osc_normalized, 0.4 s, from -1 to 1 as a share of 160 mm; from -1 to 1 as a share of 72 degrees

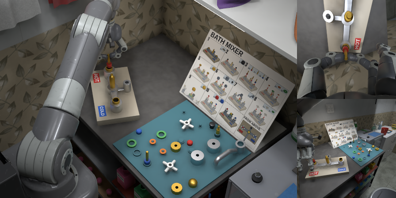R 619 486 134, -2 3 -100, -88 48 4, 5, tips 0 -17 158, 30 96 176, 0 11 160, -30 95 176. Base. Camera -219 -719 1343, 47 53 -71, 75 -66 0

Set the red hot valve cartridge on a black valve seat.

[0.003, 0.000, -0.060, 0.000, 0.002, 0.000, 1.00, 0.000, 0.000, 0.000, 0.000, 0.000, 0.000, 0.000, 0.000, 0.000, 0.000, 0.000, 0.000, 0.000, 0.000, 0.000]
